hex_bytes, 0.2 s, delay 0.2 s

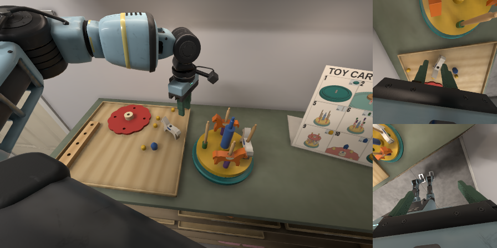R 304 126 6, 0 100 0, 92 0 -39, 110. L -7 343 407, 0 100 0, -47 0 -88, 32. Base. Head 23 46. Camera 489, 0 72 70, 100 0 0

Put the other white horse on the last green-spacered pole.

8008008008008008000006F386D8918058068F3B45800800800800800
